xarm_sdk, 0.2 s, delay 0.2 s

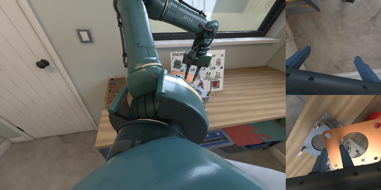R -98 -571 205, -2 0 -100, 95 -30 -2, 31. L 488 53 224, 0 0 -100, 0 100 0, 110. Base. Head -77 40. Camera 48 -83 455, 17 -75 -64, -98 -22 0
right.set_servo_cartesian([-98.1, -571.4, 204.9, -178.9, 0.2, 72.7])
right.set_gripper_position(236)
left.set_servo_cartesian([488.2, 52.7, 224.0, -180.0, 0.0, -180.0])
left.set_gripper_position(850)
base.move(0.0, 0.0, 0.0)
head.move(-77.4, 39.9)

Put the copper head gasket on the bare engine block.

right.set_servo_cartesian([-153.6, -574.8, 198.1, -179.1, 0.1, 95.6])
right.set_gripper_position(0)
left.set_servo_cartesian([488.1, 52.8, 224.1, -180.0, 0.0, -180.0])
base.move(0.0, 0.1, 0.0)
head.move(-77.2, 39.9)
